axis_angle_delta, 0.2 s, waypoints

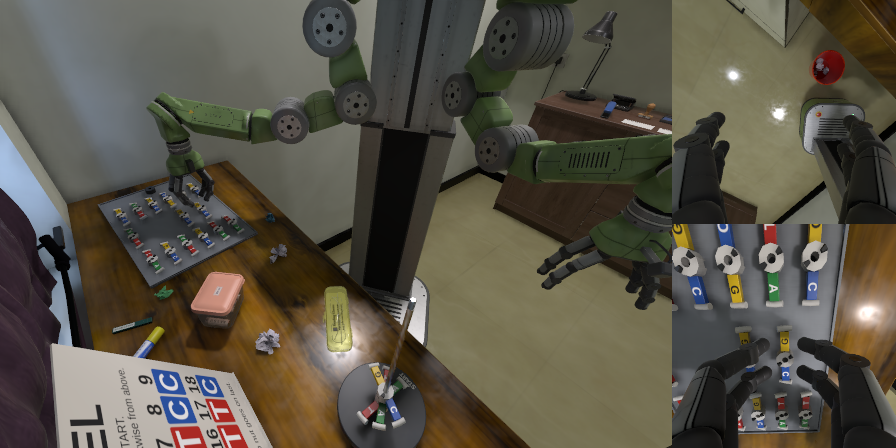R 209 -571 50, 3 5 -100, -86 51 0, 30, tips 18 -23 146, 18 23 146, -18 22 146, -18 -23 146. L 358 388 157, 0 0 -100, 0 -100 0, 126, tips 18 74 147, 18 -74 147, -18 -74 147, -18 74 147. Base. Camera 840 27 579, -76 -19 -63, -27 96 3

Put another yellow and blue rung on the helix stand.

right position: 0.0 0.1 0.0; rotation: -1.00 -0.02 0.01 0.2; gripper: 3.0; thumb: 0.0 0.0 0.0; index: 0.0 0.1 0.0; middle: 0.0 0.1 0.0; ring: 0.0 -0.1 0.0
left position: 0.0 0.1 0.0; rotation: -0.78 -0.62 -0.04 0.1
base: 0.0 0.0 0.0
